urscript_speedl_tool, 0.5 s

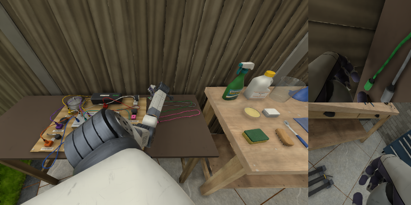R 538 356 -304, 0 100 0, 85 0 52, 6, tips 18 32 106, 18 62 108, 7 44 74, -10 40 66, -22 39 59. L -31 620 724, -59 80 10, -18 0 -98, 10, tips 18 -29 107, 18 -64 108, 6 -44 67, -10 -42 58, -22 -40 53. Base. Head 58 43. Camera 1448, 0 69 73, 100 0 0

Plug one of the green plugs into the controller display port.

speedl(in_tool([0.000, 0.000, 0.000, 0.00, 0.00, 0.00]), a=5) # right
rq_move(237) # right
set_thumb([0.000, 0.000, 0.000]) # right
set_index([0.000, 0.000, 0.000]) # right
set_middle([0.000, 0.000, 0.000]) # right
set_ring([0.000, 0.000, 0.000]) # right
set_little([0.000, 0.000, 0.000]) # right
speedl(in_tool([0.016, 0.115, -0.065, -0.16, 0.18, -0.25]), a=5) # left
rq_move(230) # left
set_thumb([0.000, 0.000, 0.000]) # left
set_index([0.000, 0.001, -0.002]) # left
set_middle([0.000, -0.002, 0.008]) # left
set_ring([0.000, 0.007, 0.007]) # left
set_little([0.001, 0.000, 0.004]) # left
set_base([0.000, 0.000, 0.000])
set_head([0.00, 0.00])
